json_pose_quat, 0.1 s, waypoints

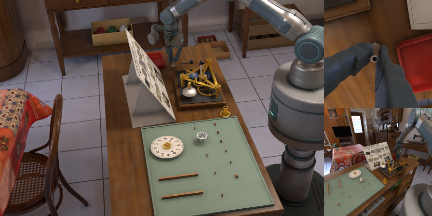R 623 -333 48, -1 1 -100, 92 -39 -1, 10. Base. Camera 555 1607 1242, 5 -79 -61, -100 -3 -5
{"arm": {"position": [0.623, -0.333, 0.048], "rotation": [0.005, -0.834, -0.551, 0.002], "gripper": 0.010}, "base": [0.000, 0.000, 0.000]}

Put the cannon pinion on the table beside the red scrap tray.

{"arm": {"position": [0.623, -0.333, 0.033], "rotation": [0.004, -0.831, -0.556, 0.000], "gripper": 0.000}, "base": [0.000, 0.001, 0.000]}
